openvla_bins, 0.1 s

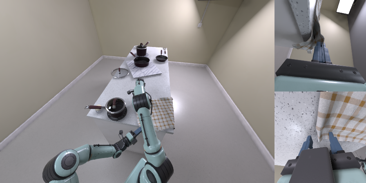R -16 103 896, -18 78 60, 54 58 -61, 53. L 31 285 699, 76 -45 46, -1 -72 -69, 2. Camera 1623, 0 -72 -69

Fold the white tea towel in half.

128 127 127 128 128 128 162 128 128 128 128 128 128 1
